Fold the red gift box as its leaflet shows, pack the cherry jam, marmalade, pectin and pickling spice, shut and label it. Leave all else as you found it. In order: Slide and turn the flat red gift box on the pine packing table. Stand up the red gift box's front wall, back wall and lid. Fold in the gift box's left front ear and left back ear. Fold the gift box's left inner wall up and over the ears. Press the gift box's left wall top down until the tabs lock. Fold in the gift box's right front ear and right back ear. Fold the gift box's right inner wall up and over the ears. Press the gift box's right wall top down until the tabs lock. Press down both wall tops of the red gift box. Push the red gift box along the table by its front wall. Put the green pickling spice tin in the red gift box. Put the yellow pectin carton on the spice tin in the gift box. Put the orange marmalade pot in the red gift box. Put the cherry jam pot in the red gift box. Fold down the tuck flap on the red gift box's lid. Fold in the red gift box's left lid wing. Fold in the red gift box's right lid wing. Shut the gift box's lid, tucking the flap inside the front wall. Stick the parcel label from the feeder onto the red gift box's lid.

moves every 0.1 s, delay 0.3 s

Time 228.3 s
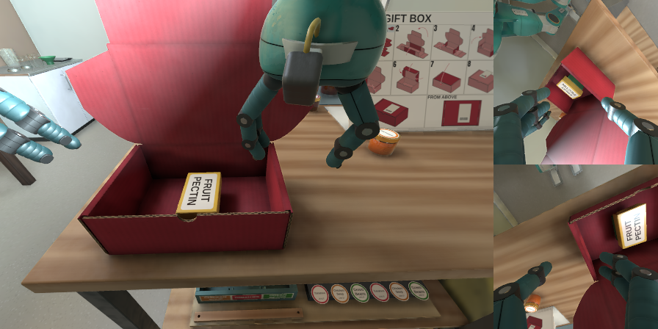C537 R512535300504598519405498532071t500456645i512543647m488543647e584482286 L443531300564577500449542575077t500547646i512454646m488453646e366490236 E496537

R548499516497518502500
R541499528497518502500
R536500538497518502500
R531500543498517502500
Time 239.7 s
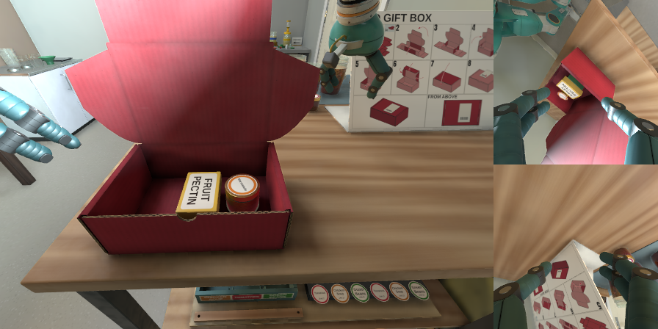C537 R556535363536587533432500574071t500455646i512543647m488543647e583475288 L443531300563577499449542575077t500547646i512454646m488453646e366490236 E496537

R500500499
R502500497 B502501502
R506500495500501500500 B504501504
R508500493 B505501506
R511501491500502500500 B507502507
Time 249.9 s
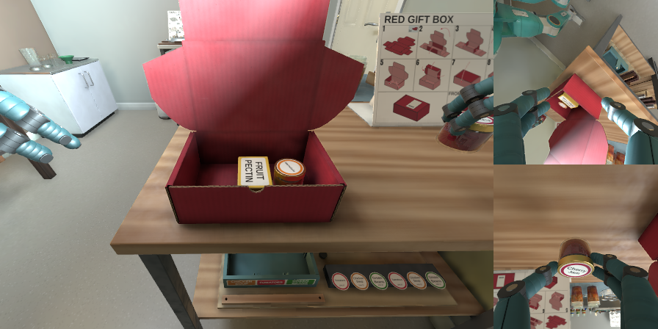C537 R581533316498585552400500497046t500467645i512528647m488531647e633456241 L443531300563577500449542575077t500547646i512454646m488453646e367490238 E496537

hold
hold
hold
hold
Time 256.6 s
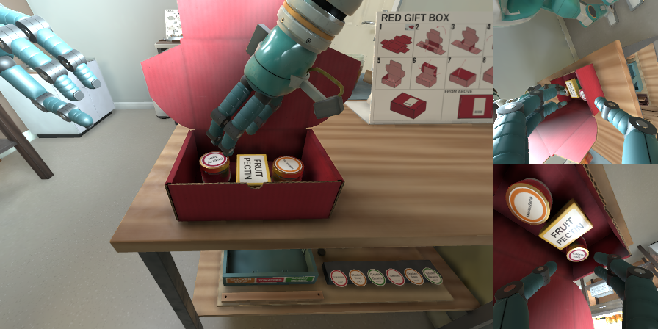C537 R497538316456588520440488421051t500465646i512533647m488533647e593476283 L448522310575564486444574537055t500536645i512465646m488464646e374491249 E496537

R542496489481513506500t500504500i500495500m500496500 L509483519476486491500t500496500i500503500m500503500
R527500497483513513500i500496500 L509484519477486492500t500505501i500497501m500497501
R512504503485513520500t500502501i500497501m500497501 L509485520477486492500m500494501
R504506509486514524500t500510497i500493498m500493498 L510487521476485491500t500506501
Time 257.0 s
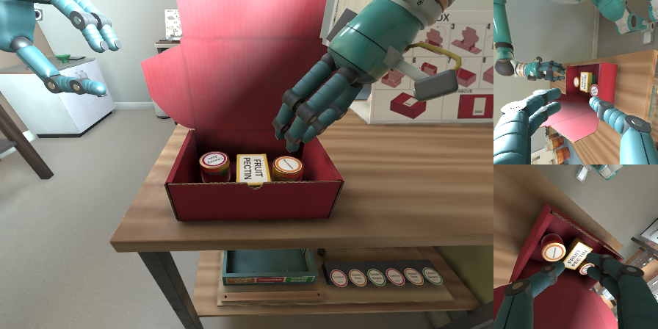C537 R515535309455589507429469437032t500475645i512524647m488524647e610472272 L451514317584551483448586500042t500529645i512471646m488470646e380491256 E496537

R501507511487515524500t500502500i500499500m500498500 L511490522476485491500i500498500
R501506510490512519500 L511495523476485491500
R501504507493508514500e503516491 L512498523477486491500
R499502503496504507500e501507496 L509501519481489493500
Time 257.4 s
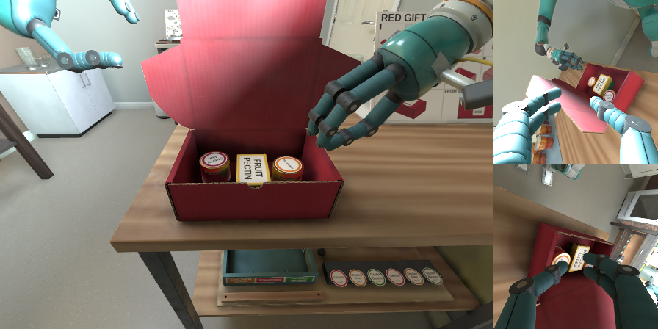C537 R525535309432574497432436465019t500482645i512517646m488518646e619478262 L457507327594533487465582455043t500531645i512470647m488470647e384491261 E496537

L507501514486492495500
Rt500499500 L504502507493495497500
L501500502
hold
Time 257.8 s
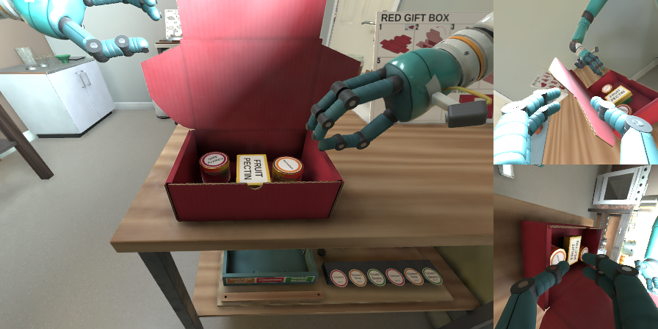C537 R525537312418557499444419482019t500482645i512518646m488517647e620486258 L462505336598520497485565426045t500531646i512470647m488469646e389494264 E496537

hold
hold
hold
hold
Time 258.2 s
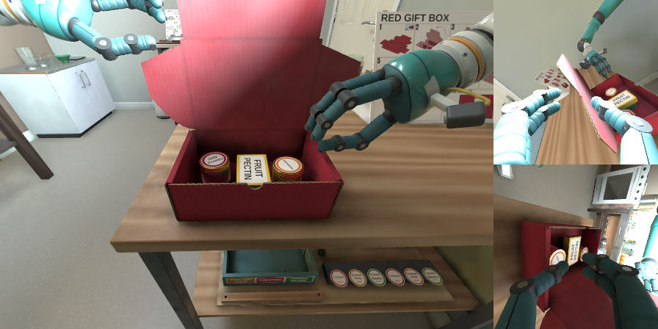C537 R525537312418558499443419482020t500481645i512518646m488518647e620486258 L463505338599517501490561421045t500531646i512470647m488469646e390495264 E496537

hold
L499500501
hold
L500499500
hold
R500503500 L505500500
R500509500 L514500500
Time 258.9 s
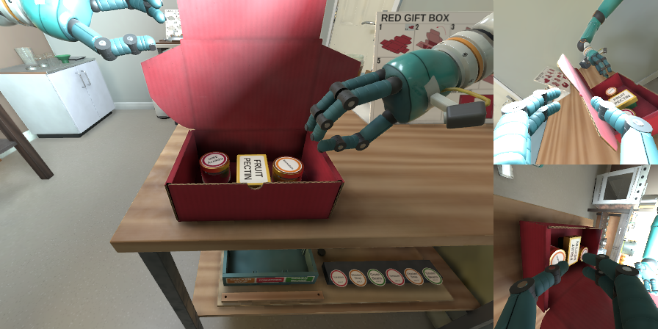C537 R525537312418558499443420482020t500481645i512518646m488518647e620486258 L462505338599517501490561421045t500531646i512470647m488469646e390495264 E496537

R501514500 L521500500
R501515500 L522500500
R500511500 L522500500
R500508499 L522500500
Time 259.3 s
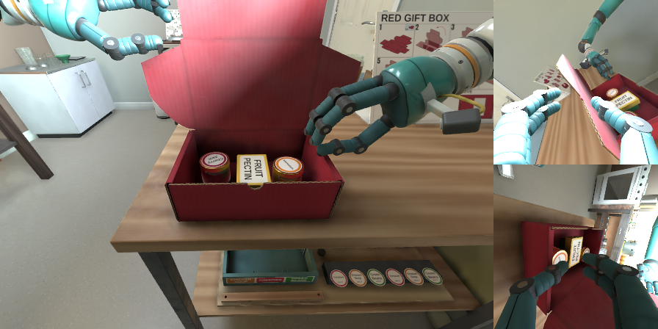C537 R525539312418558499443420482020t500481645i512518646m488518647e620487258 L466505338599517501490561421045t500531646i512470647m488469646e390495264 E496537

Rt500493503 L517500500505501500500
Rt500491504 L509500500515503501500
Rt500489504 L503500500523504501500
Rt500487504 L500499500525504501500
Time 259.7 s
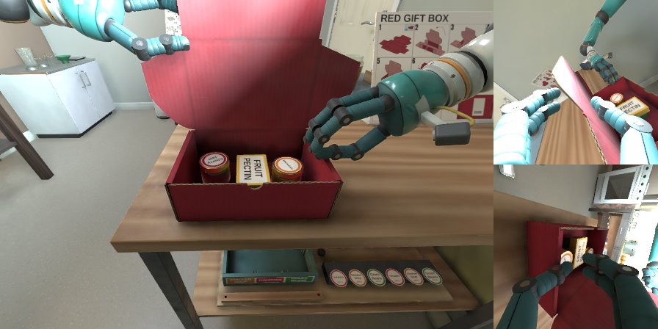C537 R525542313418558500443420482013t500487643i512518646m488518647e620489258 L474505338599517501490561421045t500531646i512470647m488469646e393496266 E496537

Rt500486504 L500500498525503501500e499510495
R498505499499500501500t500485505 L500499496525501502500
Rt500484505 L500500494525498502500
Rt500482505 L500499493525497502500
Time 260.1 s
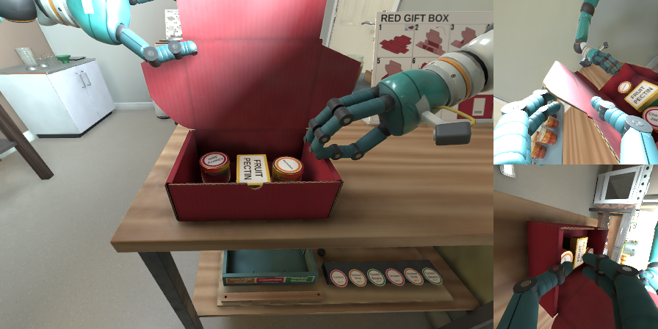C537 R525542313418558500443420482013t500487643i512518646m488518647e620489258 L477505338598518501486583446045t500531646i512469647m488469646e395497266 E496537

Rt500482505 L499501493525497502500
Rt500481504 L499502493525498503500
Rt500480504 L499503493525497505500
R499507499t500480504 L498504494525497505500
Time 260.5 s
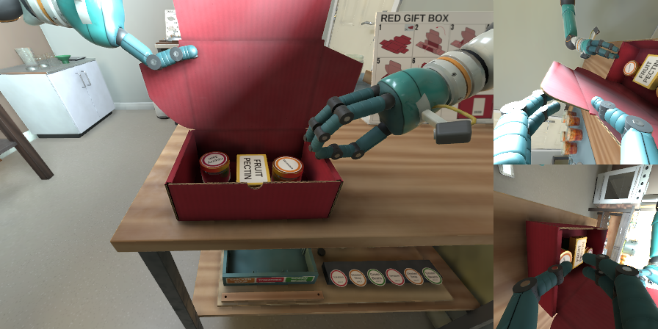C537 R525542313418558500443420482015t500486644i512518646m488518647e620489258 L477505335598518510484597479046t500532646i512469647m488469646e391502261 E496537

R499507499t500479504 L498507494525496506500i500502500
Rt500479504 L498510494525495507500
Rt500479504 L497514494524495508500t500502500
Rt500479504 L498520495522495508500e497517480
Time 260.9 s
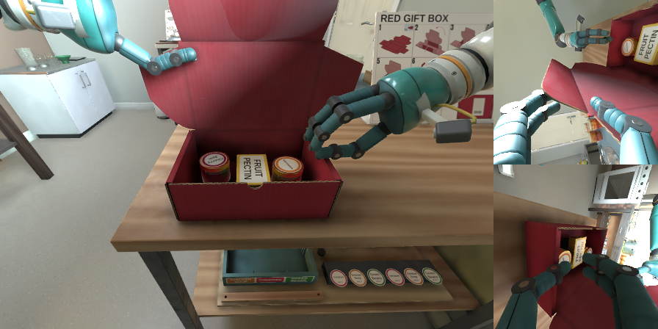C537 R525541313418557500444419482016t500484644i512518646m488518647e620489259 L477506331596517520480597513044t500530646i512468647m488469646e386506255 E496537

Rt500478504 L499527496516496506500t500505500i500505499e502520483
L500534499509499504500i500507499
L500537504499499501500i500509499
Rt500478505 L501535511489498497500t500498500i500504499m500502500
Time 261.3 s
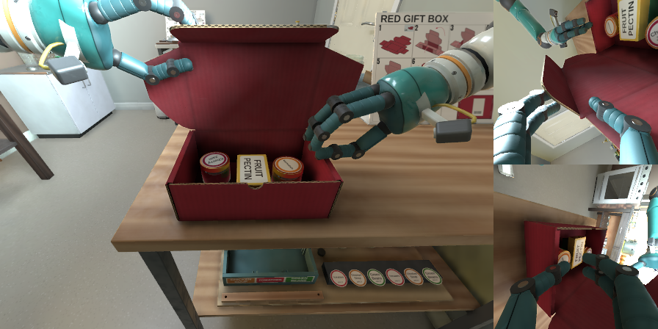C537 R525541313418557500444419482018t500483644i512518646m488518647e620489259 L476511329593517531471587540044t500528645i512465647m488469646e383512247 E496537

Rt500477505 L501529513487498496500t500493499i500506499m500510499
L501516508t500486497i500508498m500518497
L500506503497499500500t500483495i500511498m500522496
Rt500476504 L500503502t500507502i500499501m500504500
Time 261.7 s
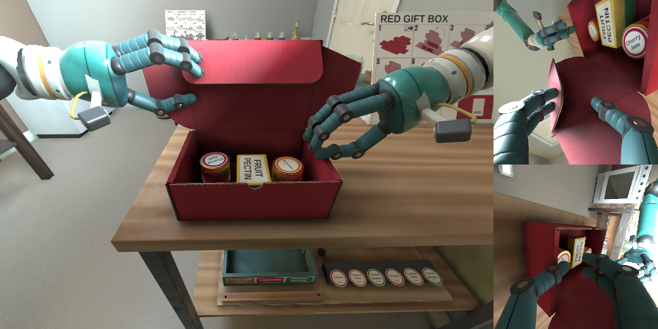C537 R525541313418557500444419482018t500482645i512518646m488518647e620489259 L476525331593517534470588538049t500531645i512468646m488462647e387519244 E496537

hold
L499502502500501501500m500496500
Rt500476504 L492497495507504507500m500499500
L484492488515508514500
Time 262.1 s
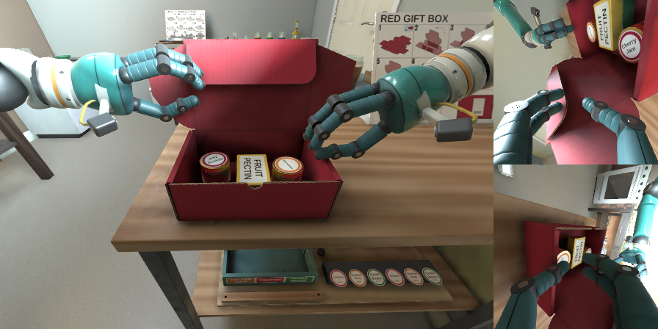C537 R525541313418557500444419482019t500482645i512518646m488518647e620489259 L476527331592517534471589535033t500523644i512474646m488472646e388520245 E496537

L477491485518510518500
L474493487517511520500m500504500
Rt500476503 L469495493509513523500
L464498500500513526500
